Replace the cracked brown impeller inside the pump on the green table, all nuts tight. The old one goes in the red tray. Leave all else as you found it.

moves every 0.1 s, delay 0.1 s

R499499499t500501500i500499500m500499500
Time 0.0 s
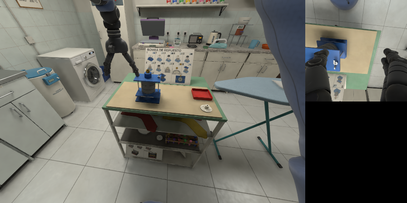C539 R453564398500600500401500511152t500408677i515590678m485590678e544464334

R499492499t500509500i500491500m500491500e496495495
R499481499t500512500i500488500m500488500e491485485
R501469499t500511499i500489499m500489499e490480479
R506462500t500508499i500490499m500490499e493481479
R517462505500494500500t500506500i500489500m500489500
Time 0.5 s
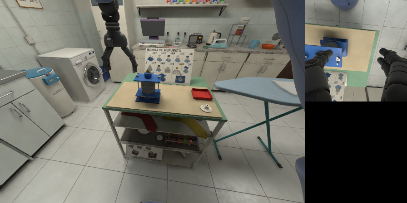C539 R454553398500600500401500511129t500423677i515575678m485575678e542456326

R529470510499484501500t500506500i500488500m500488500
R538481514499472501500t500506500i500488500m500488500e517490491
R543492515498462501500t500507500i500488500m500488500e518492492
R543500515498456501500t500508500i500488500m500488500e512491490
R540504514498455501500t500509500i500488500m500488500e505491488
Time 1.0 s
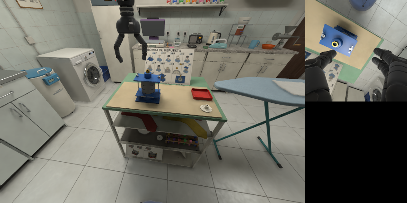C539 R473545405498600497410497458101t500433677i515556678m485556678e549449319

R538506513498455500500t500509500i500488500m500488500e498491489
R536508513498455499500t500509500i500488500m500488500e492493491
R528509511498456499500t500510500i500488500m500488500e486494492
R519512507498456499500t500510500i500488500m500488500e481496492
R510509503499467499500t500511500i500488500m500488500
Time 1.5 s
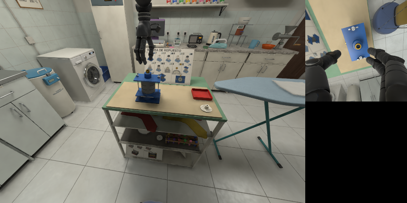C539 R491550412503600492470493405068t500448677i515538678m485538678e545445313

R503503500500485499500t500512500i500495500m500495500
Rt500512500i500495500m500495500
R500499499t500512500i500496500m500496500
Rt500504500i500499500m500499500
Rt500511497i500490498m500490498
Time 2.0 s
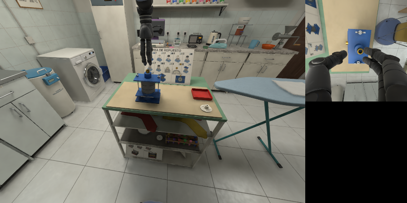C539 R492551412505600492483493402043t500464677i515530678m485530678e543444311

R498499499t500505500i500499500m500499500
R497498498t500504500
Rt500511497i500493498m500493498
Rt500501500i500502500m500502500
Rt500498501
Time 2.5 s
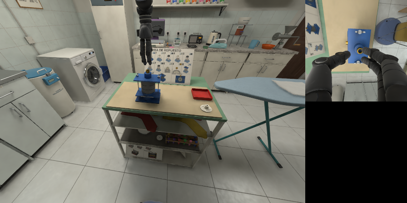C539 R492551412505600492483493402025t500475674i515524677m485524677e543444311

hold
Ri500502501m500502501 B500501500
B500510500
B500525500
B500539500
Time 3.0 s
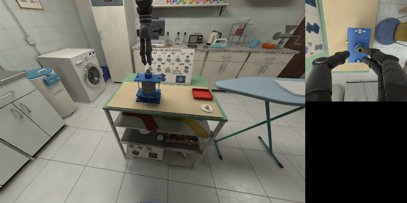C539 R491551412504600493483493402035t500470676i515529678m485529678e541444312

B500547500
B500549500
B500541500
B500527500
B500512501
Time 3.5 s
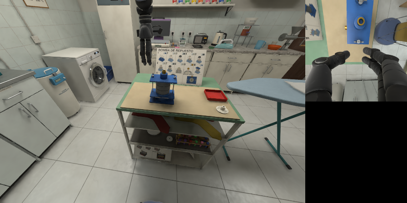C539 R492551412505600492483493402035t500470676i515529678m485529678e544444311

hold
hold
hold
R496499499
hold
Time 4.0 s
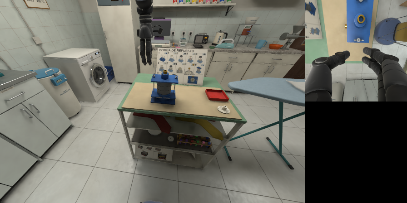C539 R492551412505600492483493402035t500470676i515529678m485529678e543444311

hold
hold
R512510489e522504508
R525521479500499500500e547507514
R532526474e560512518
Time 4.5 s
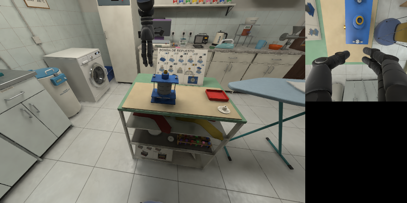C539 R497556408505600493484494402035t500470676i515529678m485529678e553445314

R530525476500499500500e557517519
R517522485e536517517
R504519494
R497515498
R497511499
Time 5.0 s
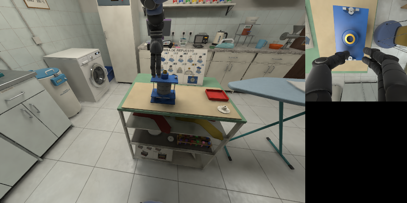C539 R505568401505600493485494401035t500470676i515529678m485529678e570451320

R500505499
R500501499
hold
hold
hold
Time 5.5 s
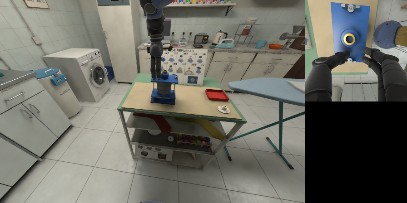C539 R505569401505600493485494401035t500470676i515529678m485529678e571452321

R495499504
R490499508
R481499508
R475499504
R474499492
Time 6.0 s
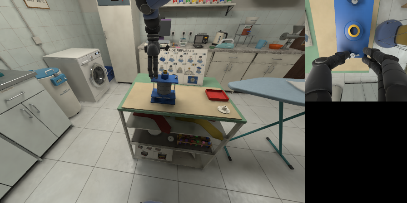C539 R498569404505600493484493401036t500470676i515529678m485529678e564453324

R481499480
R495498473
R509498474
R520499483e520496492
R525499495
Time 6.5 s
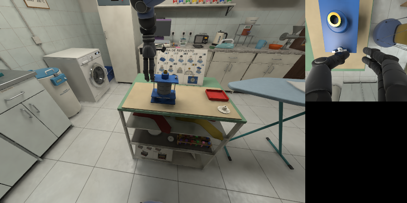C539 R498569394505600493485494401036t500470677i515529678m485529678e570451320

R522499510
R515499521
R501500526
R487500523
R476499512
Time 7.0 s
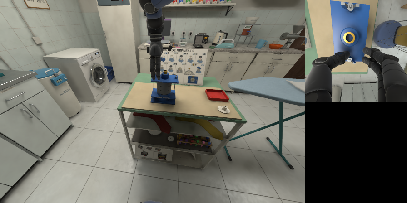C539 R502569403504600492484493401035t500471676i515529678m485529678e568453323

R472498499t500499501
R477498485
R486499476
R501499473e513494493
R514499477t500501499
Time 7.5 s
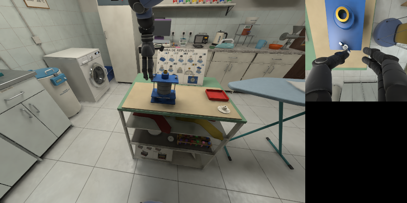C539 R495570397505600493485494401037t500469677i515529678m485529678e566452322

R523498488t500501499
R526499502t500501499
R519499516
R509499524t500499500
R494500524
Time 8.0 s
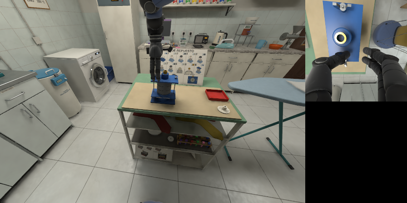C539 R504569400504600493485493401035t500471676i515529678m485529678e572452321

R482499519
R474499506
R472499494t500499501
R481499481t500499501
R492498474e507495494
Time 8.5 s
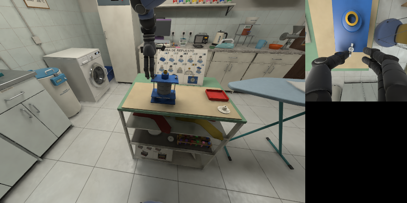C539 R494570401505600493484494401038t500468677i515529678m485529678e564454324

R507498474t500501500
R518498480
R525499494t500502499
R525499508
R515500520
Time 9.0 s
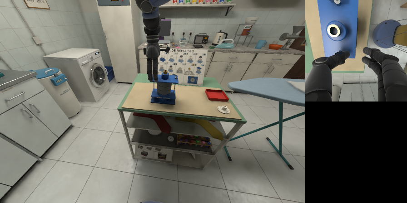C539 R504569396504600493485494401035t500471676i515529678m485529678e573451320

R503500525
R488499523
R478499514
R474499500t500499501
R476499488e486500501
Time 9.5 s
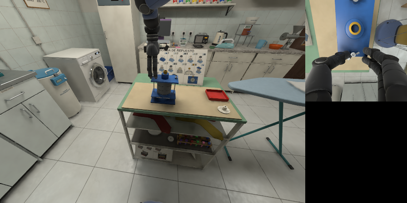C539 R496570403505600492484493401036t500470677i515529678m485529678e565454324

R485498484
R494498486
R499499493
hold
hold
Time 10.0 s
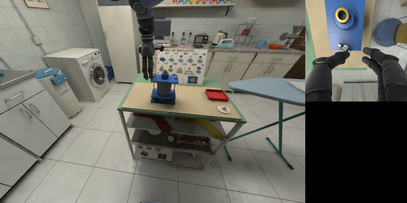C539 R494569399505600493485494401036t500470677i515529678m485529678e564453323

hold
R500500502500494500500t500505500i500496500m500496500
R503501506500487500500t500506500i500495500m500495500
R503502509500485500500t500506500i500495500m500495500
R503501508500486500500t500504500i500495500m500495500
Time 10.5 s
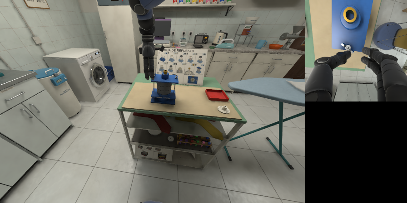C539 R495570402505600493499493400026t500476677i515524678m485524678e562452323

R502500505t500508497i500494498m500494498
R500499500500497500500t500501500i500497500m500497500
Rt500499500
Rt500502501i500498501m500498501
Rt500504500i500495500m500495500
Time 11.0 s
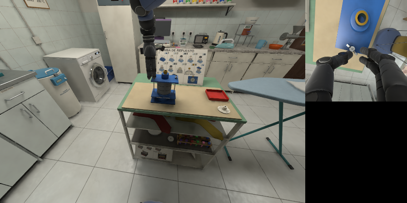C539 R496571403506600493507493400018t500479676i515520678m485520678e561452323

Rt500505500i500495500m500495500
Rt500505500i500495500m500495500
Rt500505500i500495500m500495500
Rt500505500i500495500m500495500
Rt500505500i500499500m500495500
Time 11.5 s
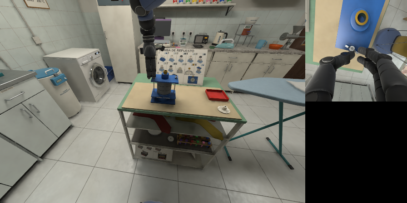C539 R496571403506600493507493400004t500486677i515513679m485512678e561452322

Rt500505500m500495500
Rt500505497i500494498m500496498
Rt500514492i500486494m500490494
Rt500517490i500483492m500488493
Rt500512494i500487495m500492496
